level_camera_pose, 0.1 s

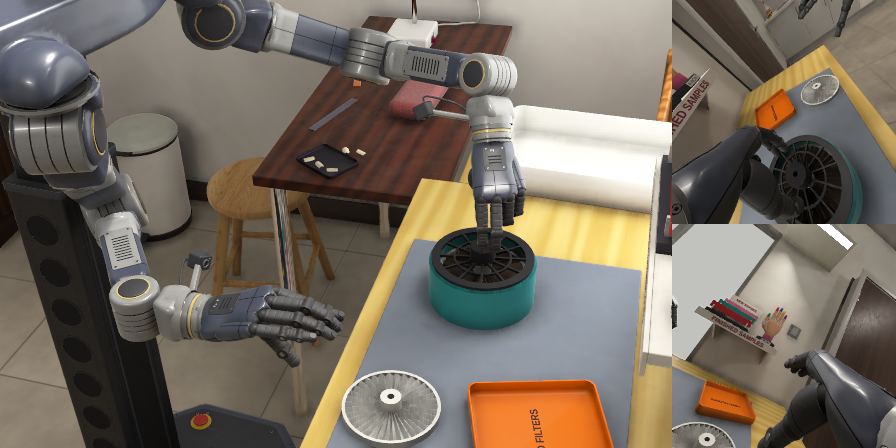R -74 792 883, 80 57 -16, 53 -81 -26, 96, tips 15 -12 123, 21 106 124, 4 106 125, -13 107 122, -28 104 102. L 184 830 1161, 0 100 0, -2 0 100, 65, tips 15 -6 125, 24 -87 125, 6 -87 125, -10 -41 66, -21 -39 59. Base. Camera 972, -3 57 82, 100 6 0
R481698471580557484553419474096t500500500i500500500m500500500r500500500l500500500 L546707540500600500498500600065t500500500i500500500m500500500r500500500l500500500 B500500500

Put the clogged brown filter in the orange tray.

L546707540500600500537500593066
